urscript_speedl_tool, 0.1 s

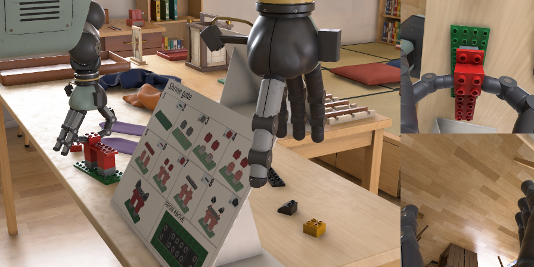R 88 222 602, 1 100 0, 42 -1 91, 126, tips 0 -75 145, 23 74 147, 0 74 147, -23 74 147. L -274 482 1358, 1 100 -2, 77 0 64, 26, tips 0 24 128, 23 -83 144, 0 -20 129, -23 -86 142. Base. Camera 1336, 0 32 95, 100 1 0

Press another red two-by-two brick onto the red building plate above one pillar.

speedl(in_tool([0.000, 0.000, 0.000, 0.00, 0.00, 0.00]), a=5) # right
rq_move(0) # right
set_thumb([0.000, 0.000, 0.000]) # right
set_index([0.000, 0.000, 0.000]) # right
set_middle([0.000, 0.000, 0.000]) # right
set_ring([0.000, 0.000, 0.000]) # right
speedl(in_tool([0.001, 0.000, -0.015, 0.00, 0.00, 0.00]), a=5) # left
rq_move(230) # left
set_thumb([0.000, 0.041, 0.013]) # left
set_index([0.000, 0.017, 0.019]) # left
set_middle([0.000, -0.048, 0.023]) # left
set_ring([0.000, 0.000, 0.000]) # left
set_base([0.000, 0.000, 0.00])
